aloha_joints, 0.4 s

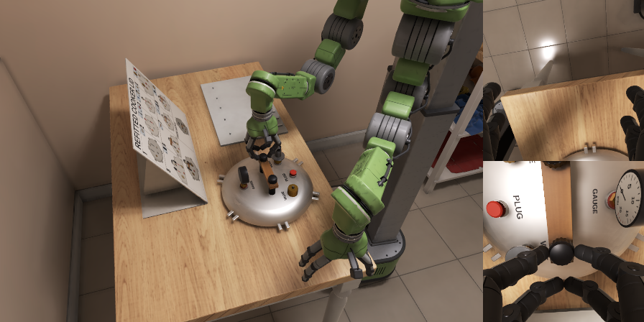R joints -39 16 22 80 105 164 141, 443 98 891, 0 -1 -100, 100 6 0, 25, tips 18 -22 147, 18 19 147, -18 8 143, -18 -7 143. L joints 52 -6 77 42 121 146 -116, 356 552 938, 0 -1 -100, 100 -8 0, 126, tips 18 74 147, 18 -74 147, -18 -74 147, -18 74 147. Torso joints 716. Base. Camera 613 937 1730, -8 -69 -72, -99 15 -3
[0.912, -0.113, 1.336, 0.727, 2.120, 2.551, -2.019, 1.00, 0.018, 0.074, 0.147, 0.018, -0.074, 0.147, -0.018, -0.074, 0.147, -0.018, 0.074, 0.147, -0.686, 0.286, 0.380, 1.397, 1.833, 2.868, 2.462, 0.20, 0.018, -0.022, 0.147, 0.018, 0.019, 0.147, -0.018, 0.008, 0.143, -0.018, -0.007, 0.143, 0.716, 0.000, 0.000, 0.000]

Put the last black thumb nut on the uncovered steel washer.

[0.912, -0.113, 1.335, 0.727, 2.120, 2.551, -2.019, 1.00, 0.018, 0.074, 0.147, 0.018, -0.074, 0.147, -0.018, -0.074, 0.147, -0.018, 0.074, 0.147, -0.679, 0.278, 0.511, 1.233, 1.959, 2.737, 1.742, 0.26, 0.018, -0.026, 0.146, 0.018, 0.023, 0.146, -0.018, 0.012, 0.143, -0.018, -0.012, 0.143, 0.716, 0.000, 0.000, 0.000]
